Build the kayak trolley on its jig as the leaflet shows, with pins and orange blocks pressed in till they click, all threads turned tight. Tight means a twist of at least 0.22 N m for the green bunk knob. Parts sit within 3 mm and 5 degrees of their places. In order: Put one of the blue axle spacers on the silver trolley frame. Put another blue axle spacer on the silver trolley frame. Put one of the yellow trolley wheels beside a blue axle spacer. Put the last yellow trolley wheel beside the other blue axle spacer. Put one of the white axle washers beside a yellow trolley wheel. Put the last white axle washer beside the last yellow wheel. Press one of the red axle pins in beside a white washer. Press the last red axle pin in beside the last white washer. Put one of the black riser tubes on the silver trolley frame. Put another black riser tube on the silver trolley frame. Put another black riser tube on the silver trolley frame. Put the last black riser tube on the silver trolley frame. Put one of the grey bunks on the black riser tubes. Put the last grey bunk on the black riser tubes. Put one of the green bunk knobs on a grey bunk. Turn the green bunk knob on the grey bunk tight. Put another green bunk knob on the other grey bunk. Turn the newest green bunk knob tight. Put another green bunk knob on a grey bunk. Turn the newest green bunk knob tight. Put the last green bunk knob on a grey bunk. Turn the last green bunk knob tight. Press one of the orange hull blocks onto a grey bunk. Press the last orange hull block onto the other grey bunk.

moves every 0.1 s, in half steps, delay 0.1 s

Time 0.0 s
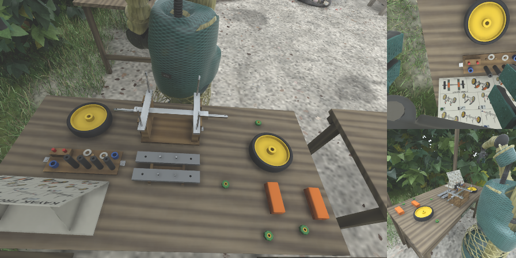C555 R349574393500600501592500462112e449513460

hold
Re492494511
Re477488528
Re469484540
R501498501e473486535
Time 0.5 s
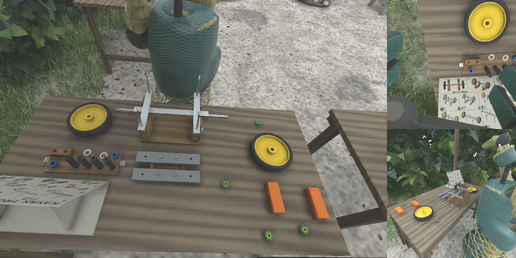C555 R349574393500600501592500462112e446511465

Re486492520
hold
hold
hold
hold
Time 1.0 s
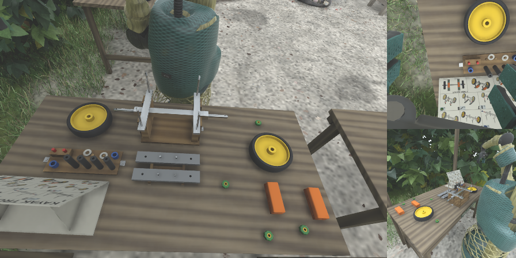C555 R349574393500600500592500462112e444510468

B494500500
B482500501
B467500502
B455500503
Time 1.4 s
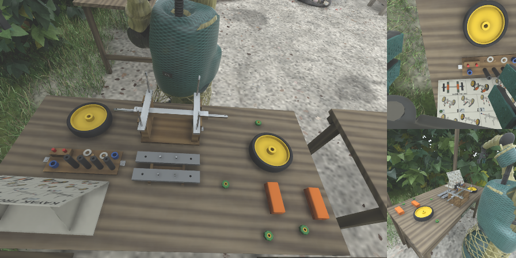C555 R353574402500600501593500462112e447510475

B447500504
B446500504
B450500504
B459500503
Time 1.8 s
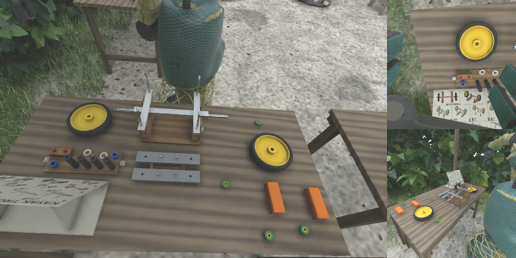C555 R363574422500600500593500463112e456510495

B473500502
hold
hold
hold
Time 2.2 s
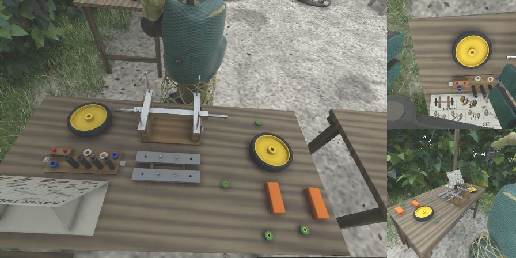C555 R365575425500600501593500463112e458510501

hold
hold
hold
R501502496500498500460
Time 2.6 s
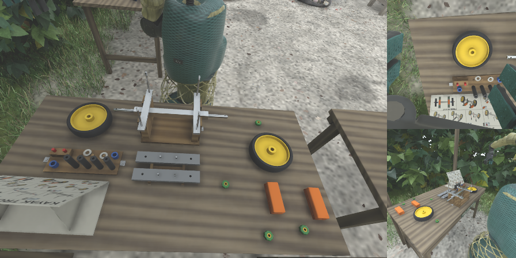C555 R365574425500600500593500463112e458510501

R510508490500488500460
R518520479500474500460
R534544458500450500460
R551562438500428500468
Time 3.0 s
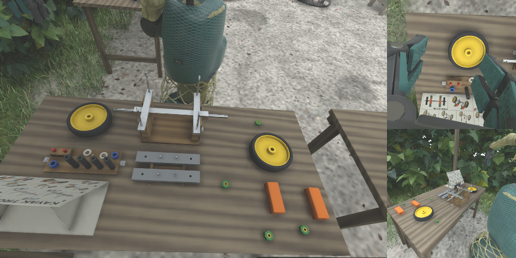C555 R370581418500600501600500491045e456510502

R562574424500412500500e466500497
R566580419500404500500e458504489
R568584415499402499500e446506483
R568582415499402499500e439510476
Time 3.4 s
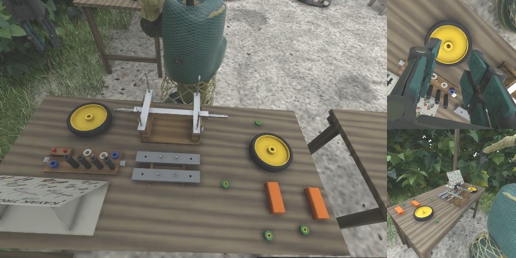C555 R382597402500600501586500551038e447511500

R566582416499400499500e435516469
R568582415499400499500e433522459
R568582415499402499500e433528451
R568584415499402499500e436536442
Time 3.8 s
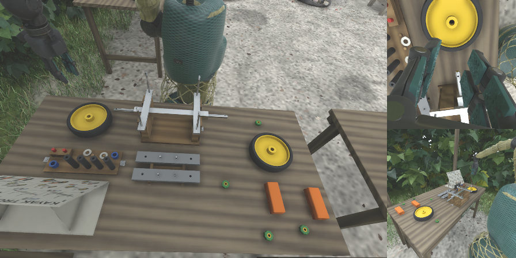C555 R398617381499600501519499598038e433516490

R568584415496402499500e438544435
R568584415496400499500e443550429
R566584416499400499500
R565584415499402499500
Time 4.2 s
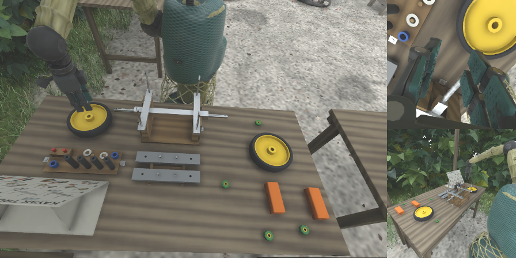C555 R413635363500600501446499584038e421527474

R564582416499406499500
R559580424499412499500
R552574436497424500500
R541570448497438500500e490558442
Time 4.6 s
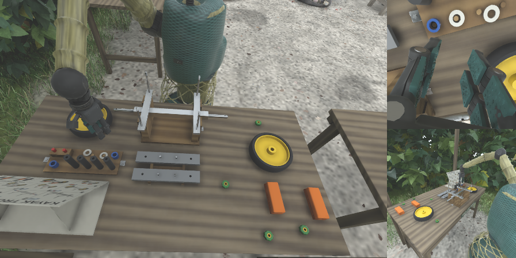C555 R424650348500600501410499543038e414542457

R530562462499456499500e496548453
R520556475499472499500
R510546487497486500500
R503536497
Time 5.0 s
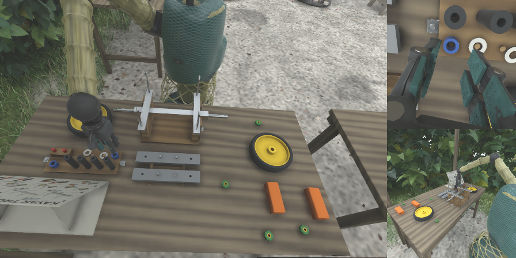C555 R428662342500600500402500520038e413551449

R500526500500498500500
R500516500
hold
R499500501
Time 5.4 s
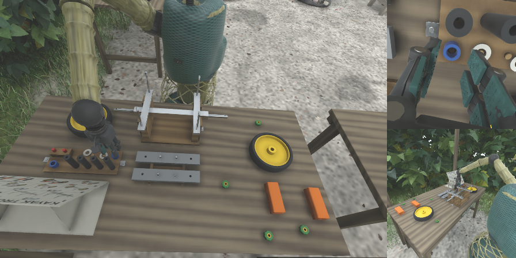C555 R429666342500600500402500519038e413553448

hold
hold
R500506500
R501512501
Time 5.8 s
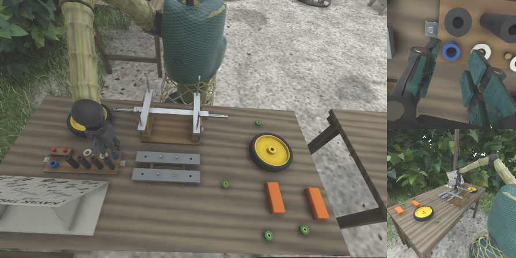C555 R428667342500600500402500519038e413553448

R500522500
R500530500
R500534500500502500500
R500532500
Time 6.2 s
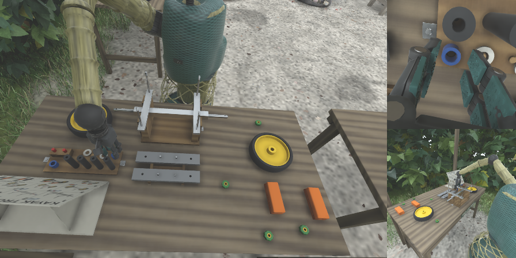C555 R428673342500600500402500519038e412556446

R501528501
R501524501
R500518500
R500510500
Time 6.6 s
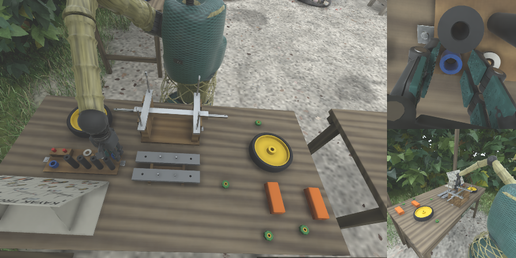C555 R428679342500600500402500520038e412558444

hold
R501500501
R501500501499500501475
hold
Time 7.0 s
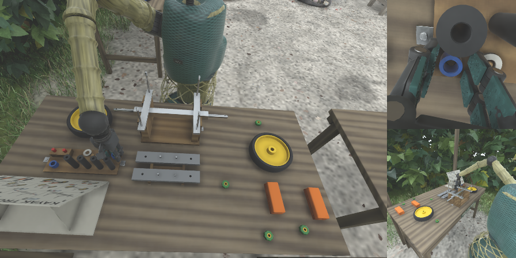C555 R428679342500600500402500520038e412558444

R501498499500500500500
hold
hold
hold
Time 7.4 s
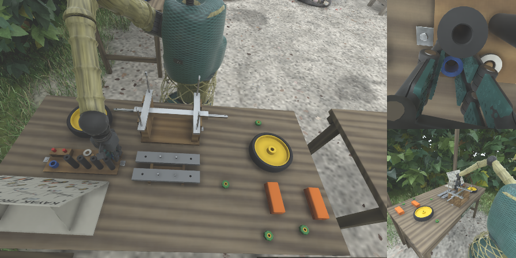C555 R428679342500600500402500520023e412558444

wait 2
R500492500
R500482500
R501466501
R500454503501502499500
R497450506506510497500
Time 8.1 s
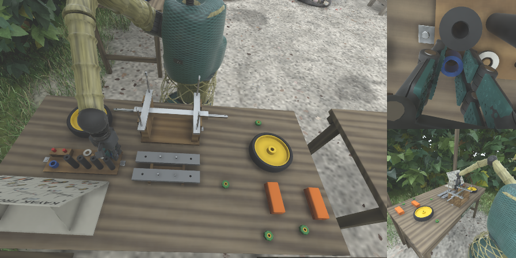C555 R428672342500600500402500520023e412555446

R494454508510522496500
R492464514516540493500
R487476521524556490500
R483488528531570486500e493512493
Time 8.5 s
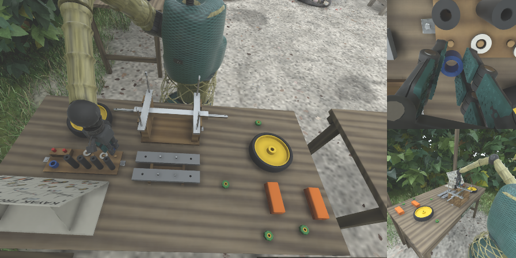C555 R427665345505600508409501542023e412554447

R482494533534582483500e484516493
R482496533537586483500e475516500
R480496534537586483500e465514504
R479498533538588482500e459508513
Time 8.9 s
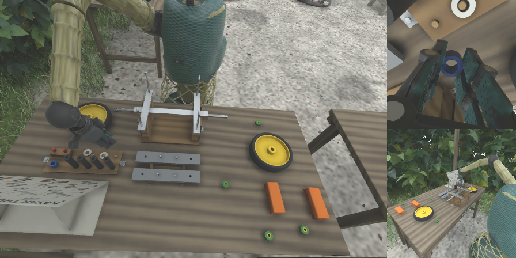C555 R423663352528593523450494586023e407556447

R480498534538588482500e455502520
R482498533537588483500e455494528
R480496531537588483500e458488534
R480496531541584484500e466486534
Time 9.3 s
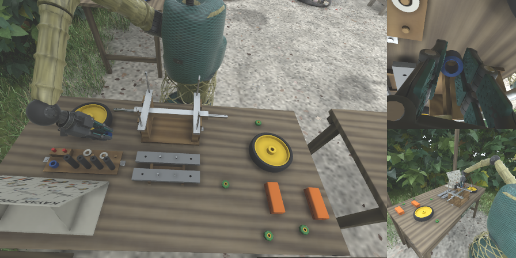C555 R418663360558580517519467592023e398555453

R479496533547578484500e476488527
R479498533555570487500
R479496533564562487500
R482496533574552489500
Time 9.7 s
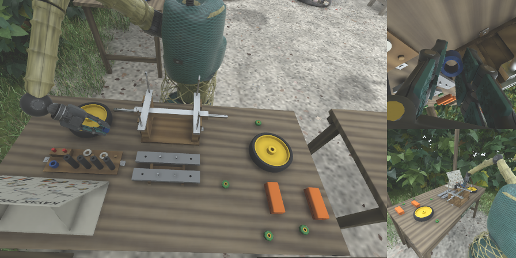C555 R414662366572569510552437557023e394554457

R479498533581544487500e508524472
R479498533585538486500e506534466
R480498534588536483500e497540469
R480496534589536482500e489542475
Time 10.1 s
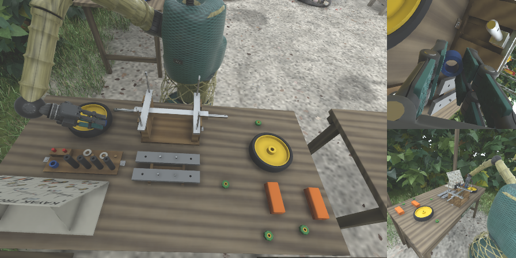C555 R409661375585548521551416483023e395560451

R480496534589536482500e483538480
R480496534589534482500e482532487
R482496533588534480500e475526497
R482498530585534483500e438520526
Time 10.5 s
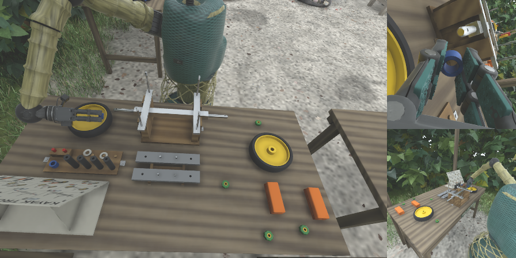C555 R406660381595523520530437428023e391566449

R483498528579532483500e402516558
R492496525568528486500e415510559
R503498520554522489500e443502548
R517496511538514493500e460498537
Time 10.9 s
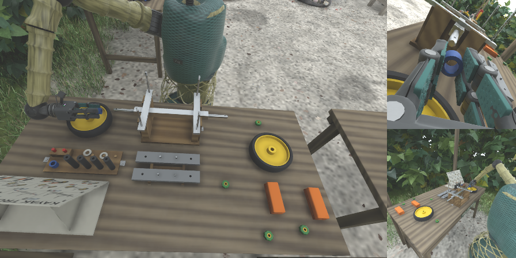C555 R403660387600503505505484401023e375568460

R523498508525510497500e480494523
R525500506513506499500e501490507
R530500501
R524498499
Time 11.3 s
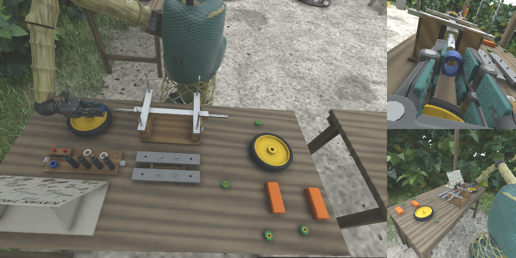C555 R408660388600500498498500400023e373567463

R514498500
hold
R503500500
hold
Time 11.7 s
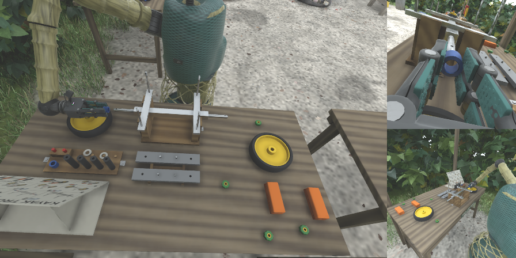C555 R411659388600500498498500400023e374566463

hold
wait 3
R504498501
hold
hold
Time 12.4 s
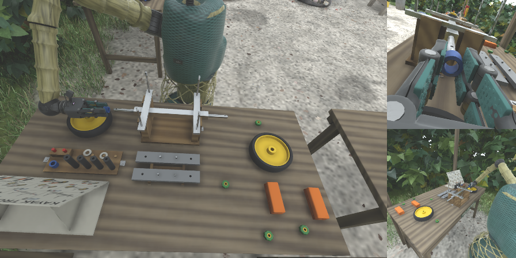C555 R411659388600500498498500400023e374566463

R500500500
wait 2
R506500500
R513500501501500501500
R518500501
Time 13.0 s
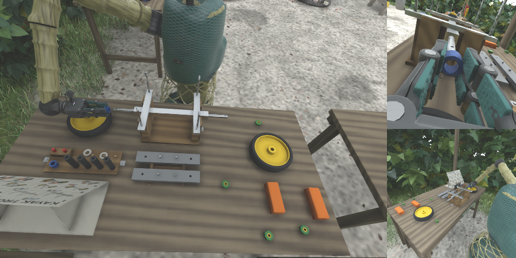C555 R413660388600500498498500400023e374566463

R523500500
R524500501
R527500501
R533500501
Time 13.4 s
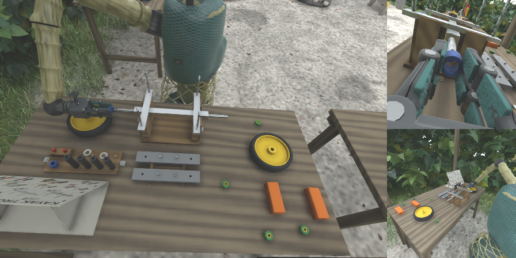C555 R417660389600500498498500400023e376564462

R537500500
R542500500e518492490
R545500500e523490489
R547500499e521490490
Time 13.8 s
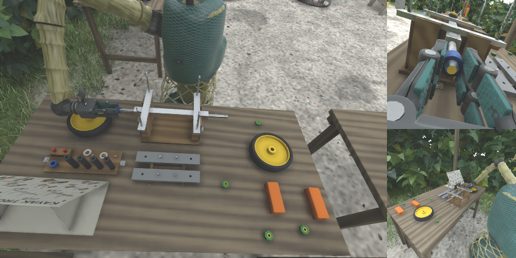C555 R426660388600500498498500400023e379563460

R545500500e520492491
R545500500
R542500500
R535502501
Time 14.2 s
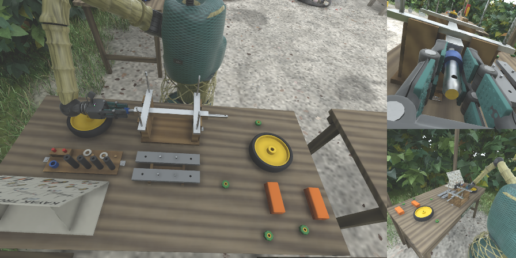C555 R436660388600501498498500400023e383561459

R523502500
R514500500
R510500499
R507500499
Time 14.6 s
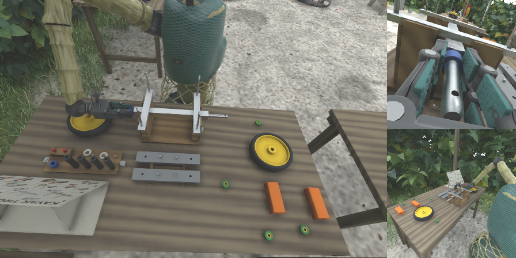C555 R439660388600500498498500400023e384561458

R503502500
hold
hold
R500500500
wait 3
R501500499500500500515
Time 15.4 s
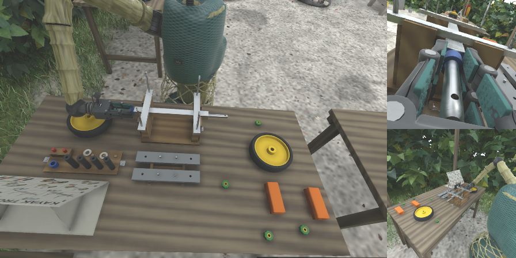C555 R440660388600501498498500400023e384560458

hold
hold
hold
hold
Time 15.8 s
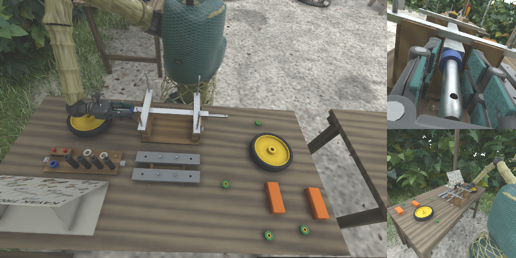C555 R440660388600500498498500400038e385561458

hold
R499494501
R497486503
R493472501
R487460499
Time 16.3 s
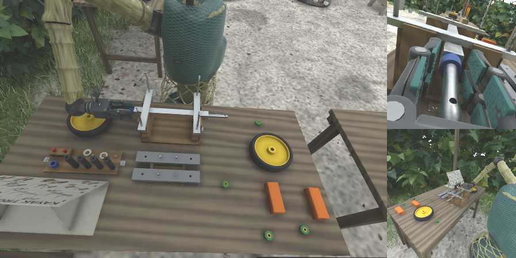C555 R439657388600500498498500400038e384559460

R480454492494498506500
R473454484489496511500e516466521
R465456473480496520500e524464518
R456462465472494528500e525466514
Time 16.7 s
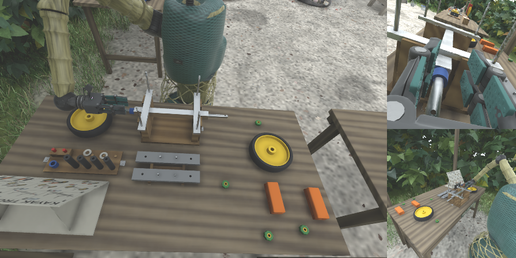C555 R431646384599512500502489401038e387552464

R446466455465490535500e530470507
R439474445459486541500e535476499
R435484438458480545500
R432492435459474547500
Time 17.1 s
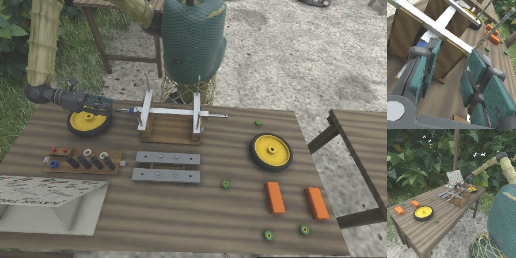C555 R419641374592539504518466408038e394547464

R426504432462466547500
R422516428463460548500
R419526425465454550500e542538441
R418530424465450552500
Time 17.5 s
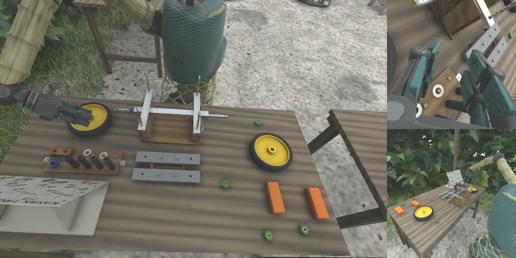C555 R401643359569571513557457430038e401553454

R418534424466448554500
R415536424468448555500
R416536425468450552500
R424534429470452550500
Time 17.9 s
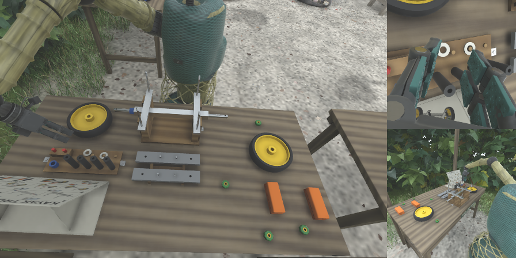C555 R383650342531594513591474468038e409562442

R435536441475460542500
R448538451479468535500
R462540465483476525500
R476540476489484517500
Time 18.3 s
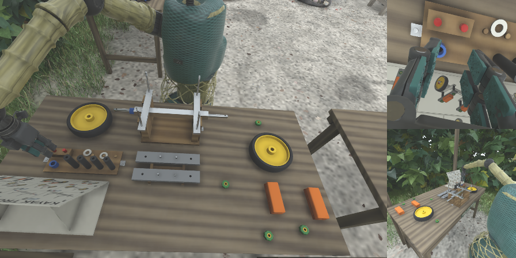C555 R371658332504600503600496495038e412567437

R487540490493492510500
R497540497
R500530500
R501518501
